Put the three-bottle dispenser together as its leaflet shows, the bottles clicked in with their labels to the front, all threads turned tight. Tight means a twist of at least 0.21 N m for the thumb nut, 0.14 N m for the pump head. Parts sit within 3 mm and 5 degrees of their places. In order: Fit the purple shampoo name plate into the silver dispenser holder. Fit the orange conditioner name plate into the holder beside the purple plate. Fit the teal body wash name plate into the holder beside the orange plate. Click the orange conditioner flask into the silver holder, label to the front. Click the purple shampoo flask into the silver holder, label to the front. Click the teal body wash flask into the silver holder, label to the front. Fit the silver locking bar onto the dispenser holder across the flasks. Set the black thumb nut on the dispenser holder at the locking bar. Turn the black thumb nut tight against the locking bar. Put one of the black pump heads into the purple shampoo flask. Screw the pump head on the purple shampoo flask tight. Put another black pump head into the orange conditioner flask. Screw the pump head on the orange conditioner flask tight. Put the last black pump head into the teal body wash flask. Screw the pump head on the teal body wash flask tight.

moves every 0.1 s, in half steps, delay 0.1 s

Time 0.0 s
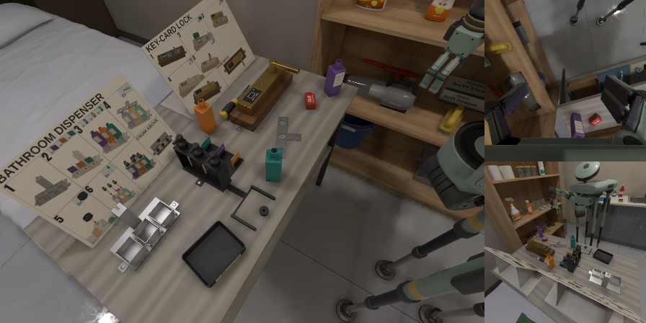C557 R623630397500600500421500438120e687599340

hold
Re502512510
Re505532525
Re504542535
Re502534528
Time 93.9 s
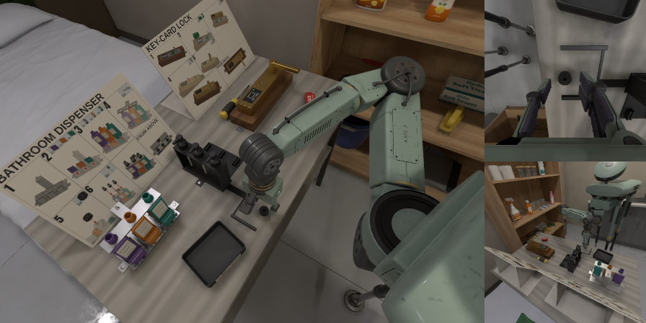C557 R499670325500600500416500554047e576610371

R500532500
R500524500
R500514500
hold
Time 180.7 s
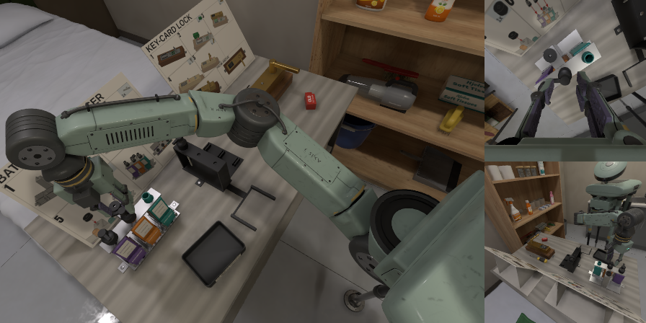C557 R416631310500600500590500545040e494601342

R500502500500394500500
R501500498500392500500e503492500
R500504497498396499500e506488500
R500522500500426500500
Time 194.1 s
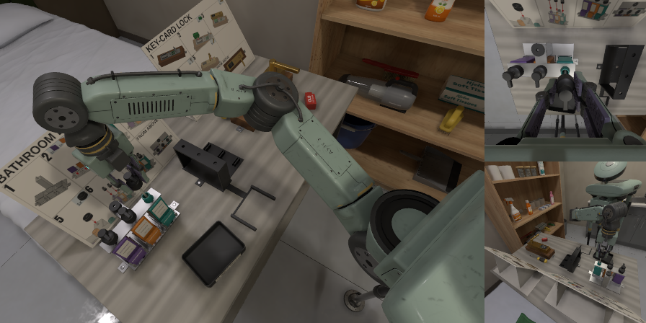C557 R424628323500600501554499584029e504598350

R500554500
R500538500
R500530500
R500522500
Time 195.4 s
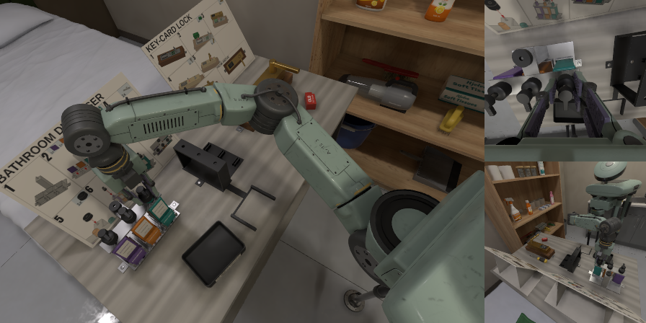C557 R424642323500600500572500570029e505606354

R500504503500614500500
R500504503500612500500e507480498
R500504503500614500500
R502504501500610500500e508478497
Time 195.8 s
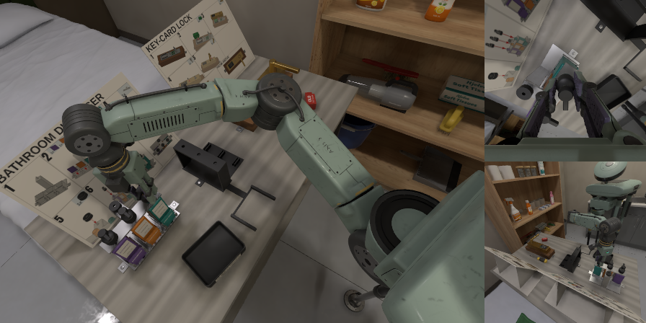C557 R424643323500600500600500493029e507602354

R502504501501612498500
R502504501501612498500e508476494
R502504501500612500500
R502504501501612498500
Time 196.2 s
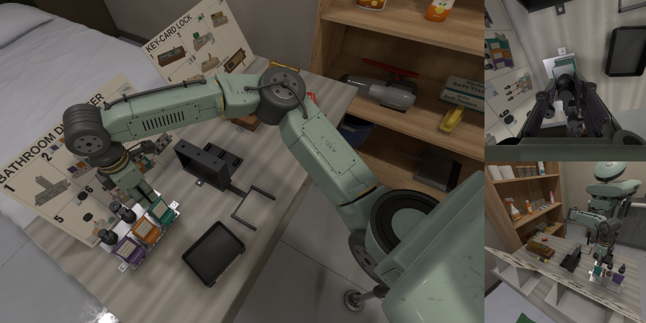C557 R424643323500600500562500421029e508597353

R503504500501612498500e503498500
R503504500500610500500
R503504500501614498500e497510503
R503504500501612498500
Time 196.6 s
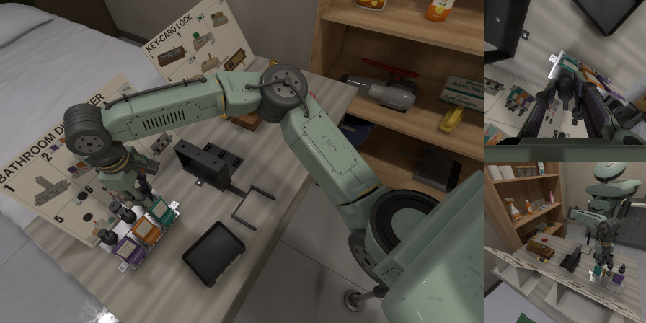C557 R424643323500600500482500402029e509595352

R503504500500610500500
R501504498500610500500e500500500
R501504498501612498500
R501504498500614500500e499506502
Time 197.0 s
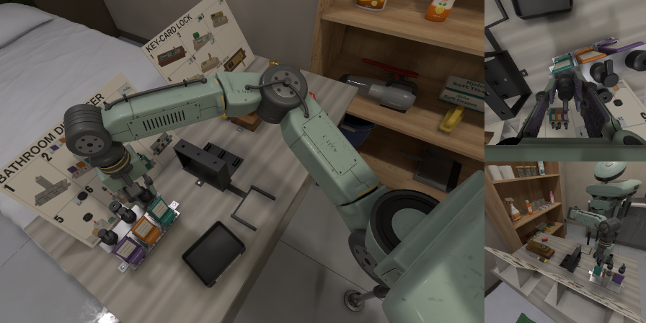C557 R425643323500600500416500446029e509596353

R501504498500614500500
R501504498500612500500
R500504497500610500500e497502500
R498504499500610500500
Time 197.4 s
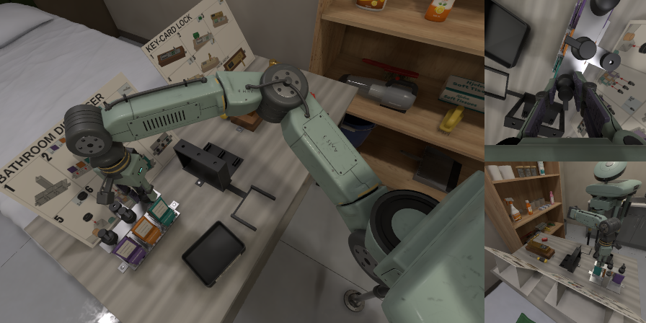C557 R425643323500600500404500528029e509595352

R498504499500604500500
R500504500500566500500
hold
hold
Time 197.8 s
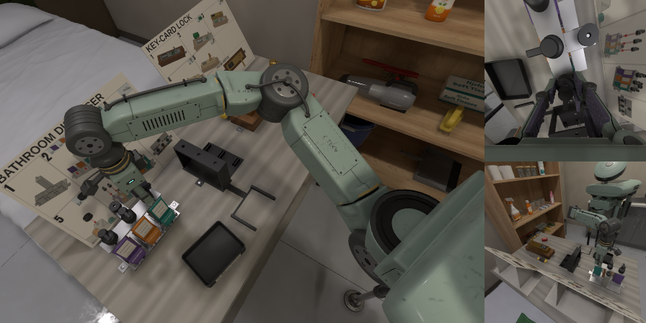C557 R425643323500600500436500577029e509594352

hold
R498504499500502500511
hold
hold
hold
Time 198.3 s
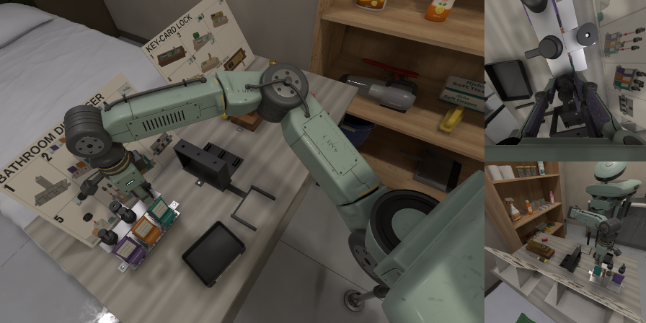C557 R425643323500600500437500578033e509594352

hold
hold
R500486500
R502460501
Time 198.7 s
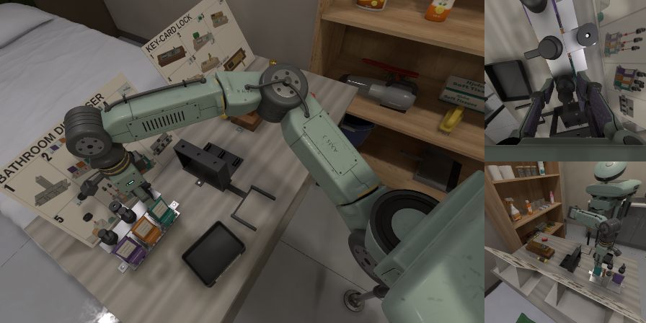C557 R424643323500600500437500578040e509594352

R502446501500494500500
R500446500500482500500
R500460500500456500500e493488489
R500480500500424500500e493502496
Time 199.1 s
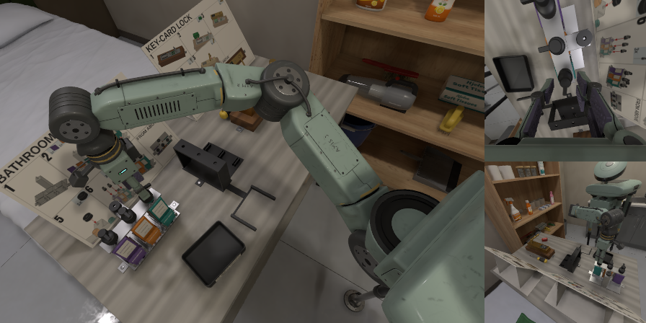C557 R425632323500600500429500570040e509591350

R500494500500404500500e492516503
R500502500501398498500
R500502500501398498500
R500500500500396500500e493518505
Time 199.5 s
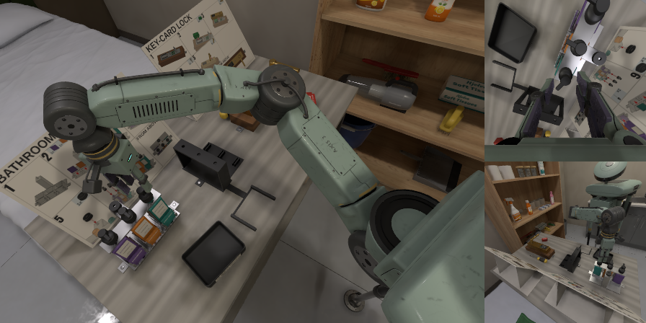C557 R425631323500600500400500507040e507594350

R500500500500394500500
R500500500500396500500e492516503
R499502502498396499500
R500500500500396500500e490518502
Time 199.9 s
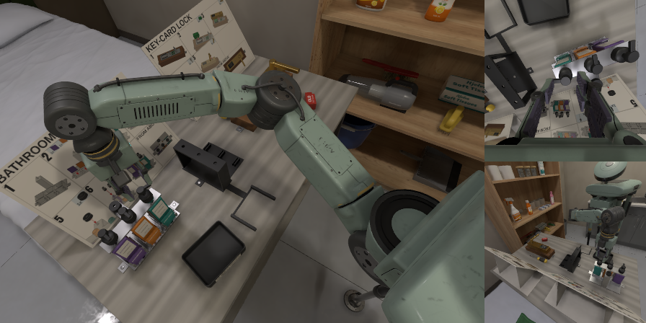C557 R425631323500600500426500433040e505598351

R500500500500398500500
R500500500500396500500e493508499
R500502500500394500500e504488498
R500500500500396500500e504488498
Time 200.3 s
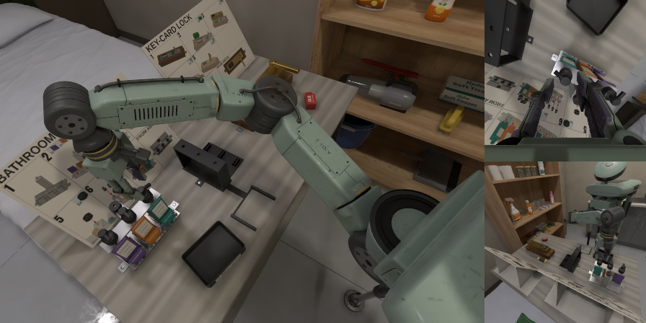C557 R425631323500600500496500400040e504602352

R500498500500396500500
R498500499500396500500e494510500
R499514502500414500500e502498501
R500534500500446500500e509500508
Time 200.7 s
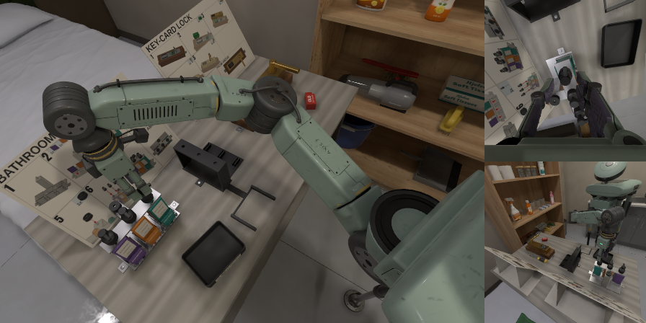C557 R424631323500600500567500426040e504602352

R502552501500472500500e510516513
R500558500500490500500e505526515
R500544500500498500484
R500518500
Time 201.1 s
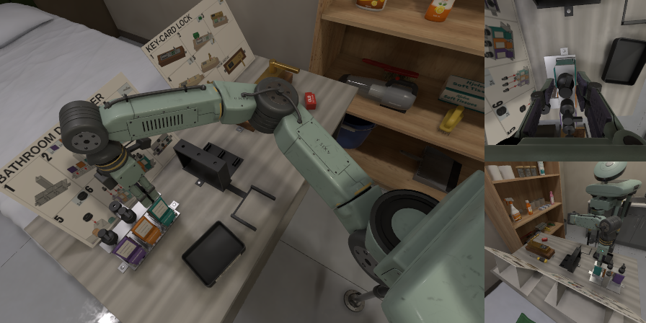C557 R424642323500600500580500440040e505604354

hold
hold
hold
hold
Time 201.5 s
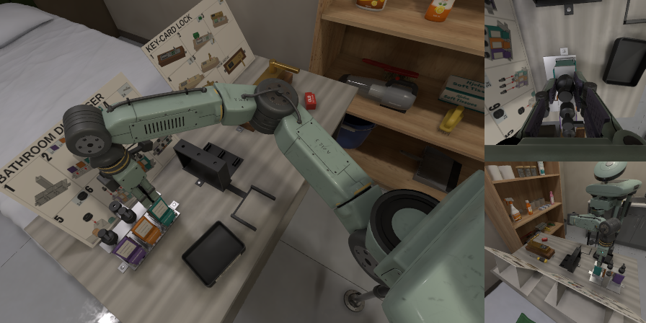C557 R425643323500600500580500440030e505606355

R500498500500500500494
hold
R500498500500526500500
R500500500500572500500e504488498
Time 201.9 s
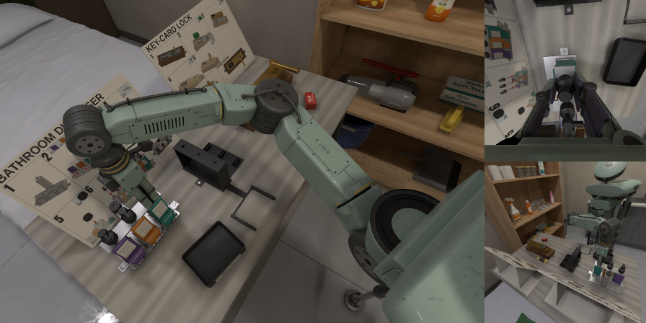C557 R425643323500600500579500438029e505606355

R500500500500602500500
R500500500502610501500e505482497
R500500500502612501500
R502500501500614500500e508476497
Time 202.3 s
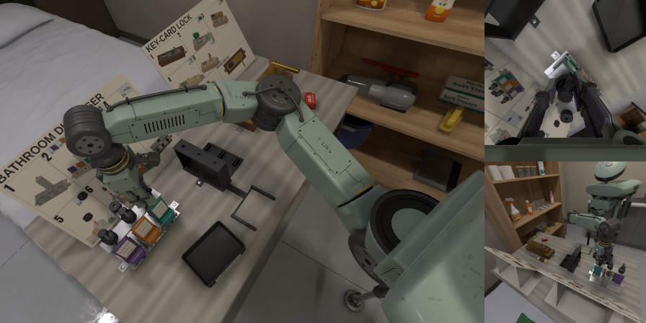C557 R425643323500600500514500401029e506603354

R502500501500612500500
R502500501503612500500e508474494
R502500501501612498500
R502500501501614498500e506478492
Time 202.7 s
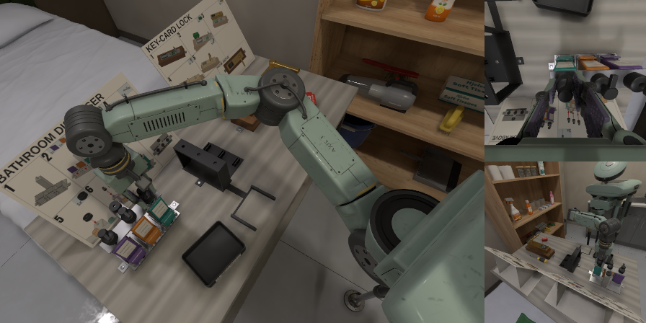C557 R425643323500600500435500424029e508598353

R502500501501614498500e500496497
R502500501501614498500
R502500501501614498500e497498497
R502500501501616498500e498500499
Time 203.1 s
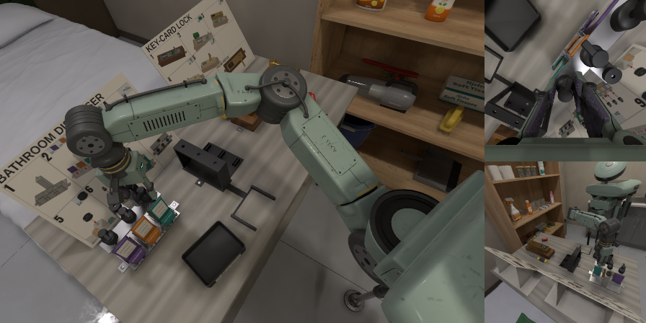C557 R425643323500600500400500500029e509596353

R502500501501614498500
R502500501501614498500
R502500501501588498500e505478491
R502500501501544498500
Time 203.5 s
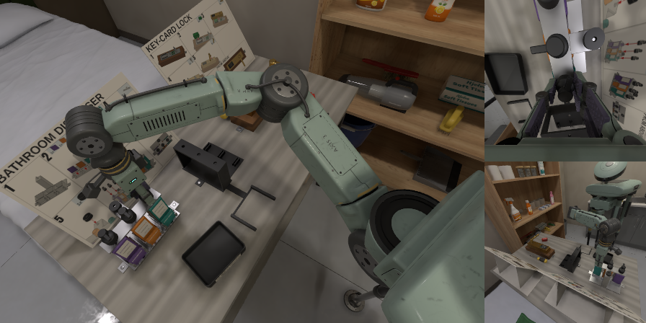C557 R424644323500600500433500574029e509595352

hold
hold
R502498501501498498511
hold
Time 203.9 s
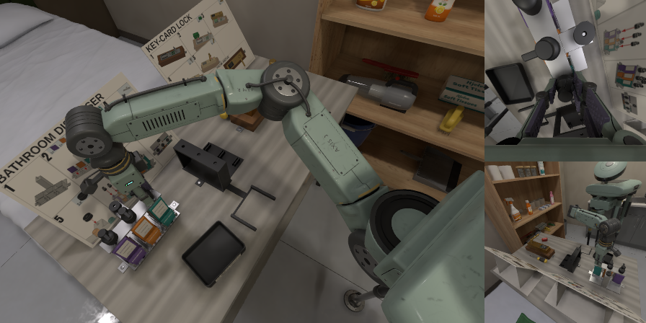C557 R424644323500600500442500581029e510593352

hold
R502500501
R501498498
R500476500
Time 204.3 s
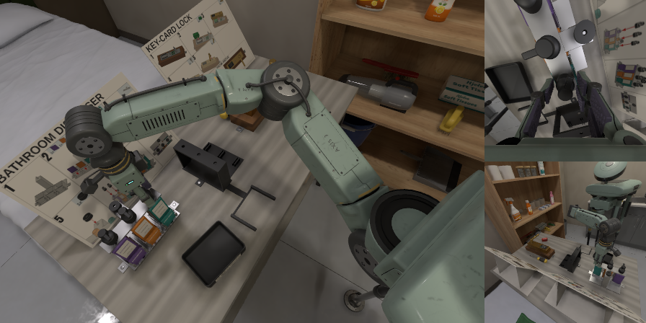C557 R425643323500600500441500581040e510593352

R500454500500498500500
R498448499500488500500
R498452499500472500500
R500470500498436499500e495500496
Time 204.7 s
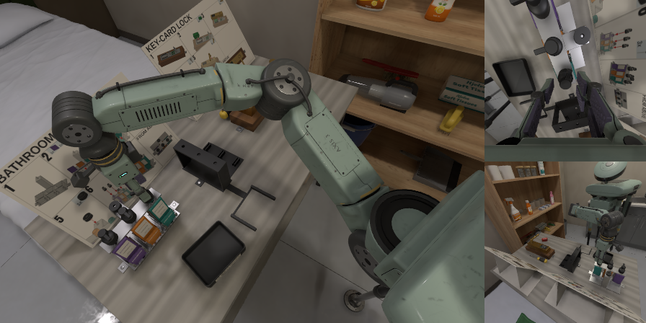C557 R425634323500600500436500577040e509590350

R500488500498402499500e493512502
R500498500500388500500e491522508
R500500500500384500500
R500500500500384500500e492524506
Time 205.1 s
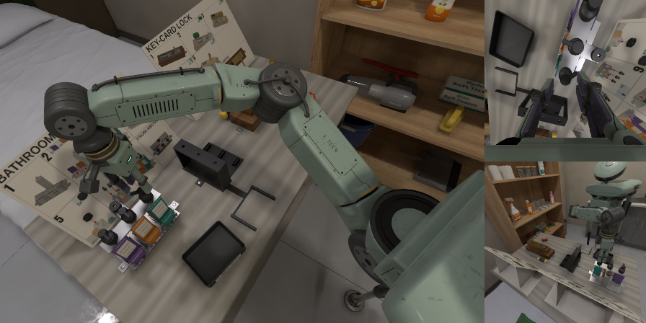C557 R425631323500600500401500515040e508592350

R500500500500382500500
R500500500500384500500e492520503
R500500500500384500500
R499500502500384500500e490518502
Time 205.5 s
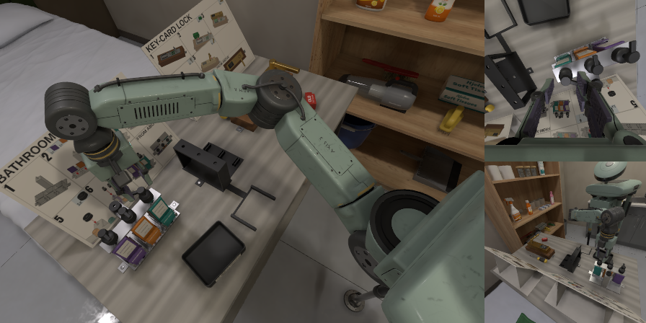C557 R425631323500600500427500432040e506598351

R500500500500382500500
R500500500500380500500e496512502
R500502500501382498500e503490497
R500500500501382498500
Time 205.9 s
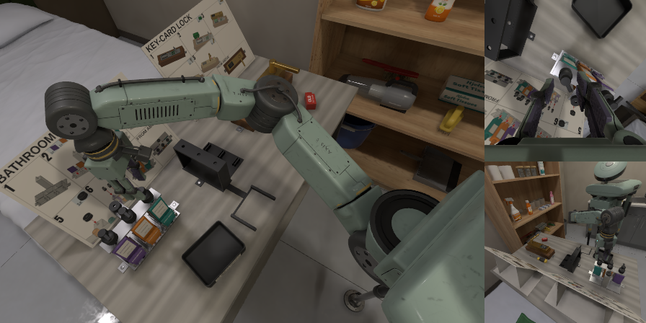C557 R425631323500600500507500400040e504602352

R500500500500382500500e499508502
R497502500500384500500e501494498
R500500500500386500500e504490498
R500498500500384500500
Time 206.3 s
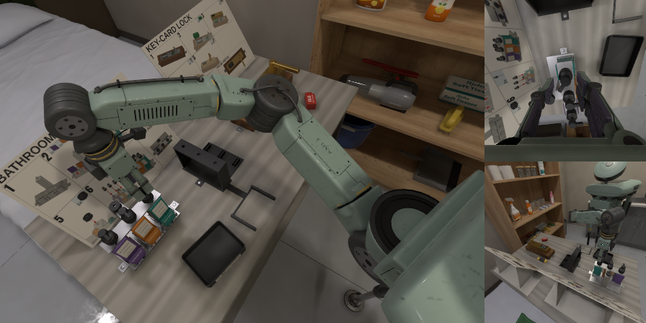C557 R424631323500600500582500442040e504601352

R500500500500382500500e499506502
R500502500498384499500e501490498
R501500498498382499500e503494500
R500498500500384500500
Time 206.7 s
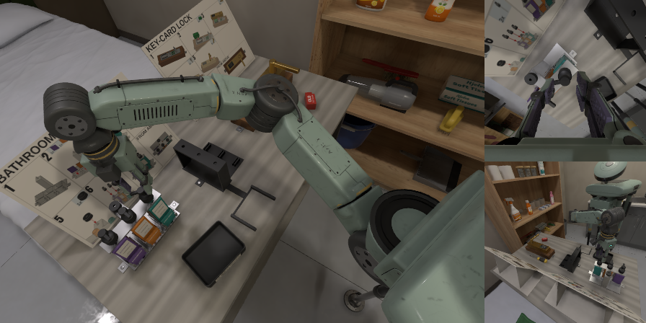C557 R425631323501600500596499527040e504600352

R498500499500382500500e501496498
R500502500500382500500e503492500
R502502501500390500500
R500522500499422502500e498522509
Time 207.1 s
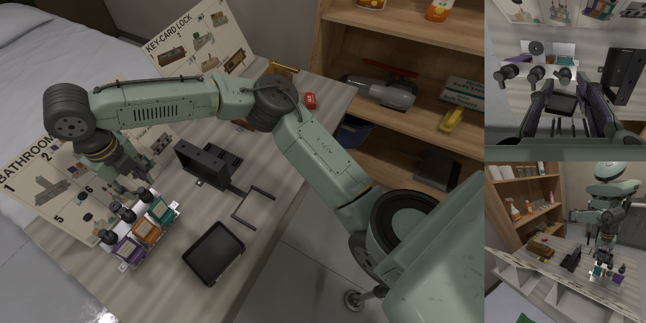C557 R425631323500600500539500592040e504600352

R500546500500458500500e502526513
R500554500500482500500e504528514
R500554500500494500484e504528514
R500532500
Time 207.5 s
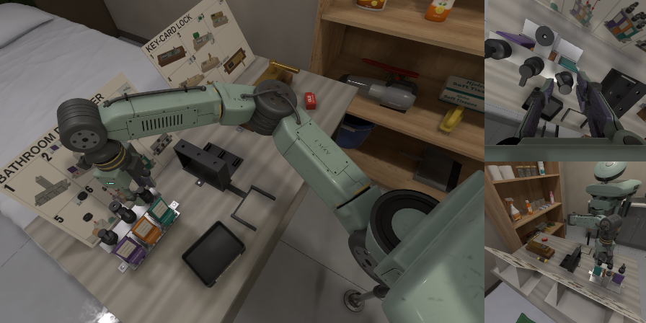C557 R425641323500600500510500599040e504606354

R500510500
hold
hold
hold
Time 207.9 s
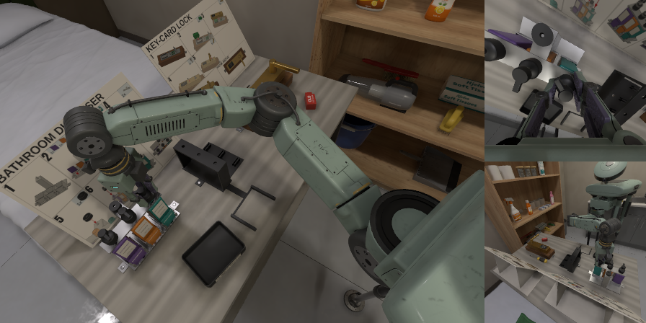C557 R425644323500600500510500599029e505608355

R500500500500500500494
hold
R500500500500508500500
R500500500500546500500
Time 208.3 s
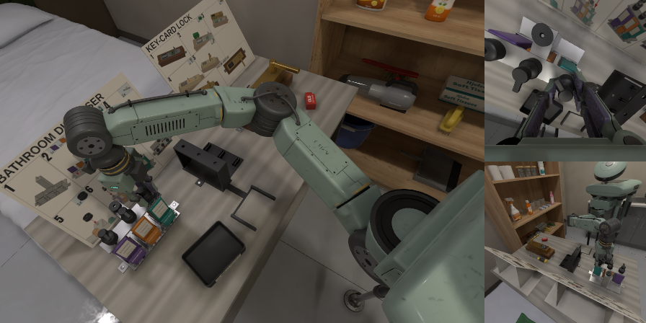C557 R425644323500600500511500599029e505608355

R500500500500588500500e504486498
R500500500500606500500
R502500501500610500500e507482498
R500500503500608500500
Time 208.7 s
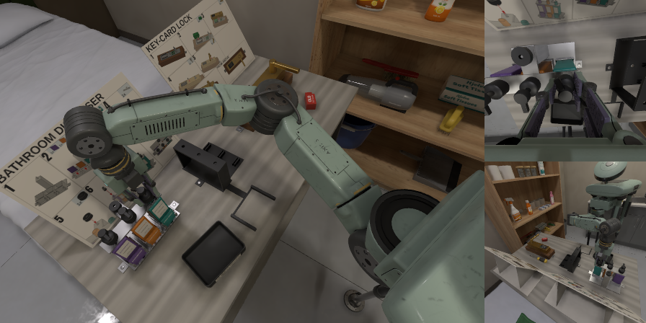C557 R424644323500600500569500572029e505606355

R500500500500608500500e505480497
R500500500500610500500
R502500501500612500500e505480497
R502500501500612500500e507476495
